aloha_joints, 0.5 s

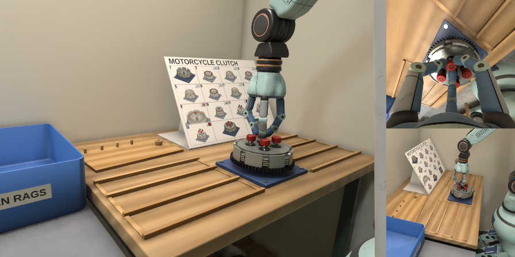R joints -1 -5 130 0 45 168, 307 5 89, 0 0 -100, -97 -22 0, 19, tips 0 -16 146, 18 4 146, -13 12 146. Torso joints 166. Base. Camera -197 486 258, 85 -47 -24, -48 -88 4
[-0.016, -0.091, 2.264, -0.001, 0.777, 2.933, 0.13, 0.000, -0.016, 0.146, 0.018, 0.004, 0.146, -0.013, 0.012, 0.146, 0.166, 0.000, 0.000, 0.000]

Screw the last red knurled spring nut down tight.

[-0.016, -0.096, 2.259, -0.002, 0.789, 2.936, 0.16, 0.000, -0.019, 0.146, 0.017, 0.005, 0.145, -0.016, 0.013, 0.146, 0.166, 0.000, 0.000, 0.000]
